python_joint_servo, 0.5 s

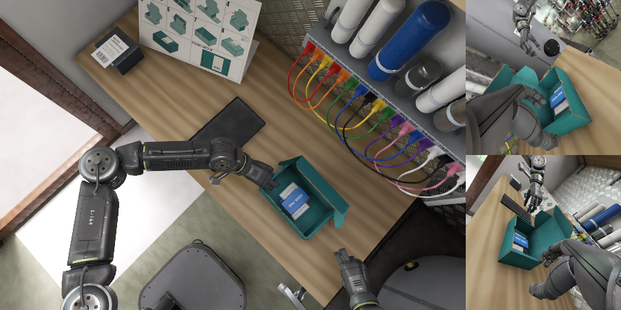R joints 69 63 -76 110 84 -37 -15, 535 -175 155, 24 13 -96, 53 81 25, 38, tips 13 14 104, 20 65 106, 5 65 105, -8 33 56, -18 33 50. L joints 74 53 -83 96 103 -42 -53, 564 146 131, 30 -10 -95, -17 97 -15, 56, tips 12 -5 105, 20 -74 105, 5 -74 105, -8 -34 55, -18 -33 50. Torso joints 707. Base. Camera 402 118 1059, 16 15 -98, 70 -72 0
right.servo_j([1.200, 1.104, -1.318, 1.918, 1.473, -0.649, -0.267])
right.gripper.move(0.038)
right.move_thumb(0.013, 0.014, 0.104)
right.move_index(0.020, 0.065, 0.106)
right.move_middle(0.005, 0.065, 0.105)
right.move_ring(-0.008, 0.033, 0.056)
right.move_little(-0.018, 0.033, 0.050)
left.servo_j([1.299, 0.921, -1.441, 1.672, 1.797, -0.729, -0.919])
left.gripper.move(0.056)
left.move_thumb(0.012, -0.005, 0.105)
left.move_index(0.020, -0.074, 0.105)
left.move_middle(0.005, -0.074, 0.105)
left.move_ring(-0.008, -0.034, 0.055)
left.move_little(-0.018, -0.033, 0.050)
torso.move(0.707)
base.move(0.000, 0.000, 0.000)

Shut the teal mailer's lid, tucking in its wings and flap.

right.servo_j([1.197, 1.103, -1.320, 1.916, 1.472, -0.646, -0.269])
right.move_little(-0.017, 0.033, 0.050)
left.servo_j([1.261, 1.063, -1.350, 1.598, 1.997, -0.774, -0.927])
left.gripper.move(0.057)
left.move_middle(0.005, -0.074, 0.106)
left.move_ring(-0.008, -0.033, 0.055)
torso.move(0.708)
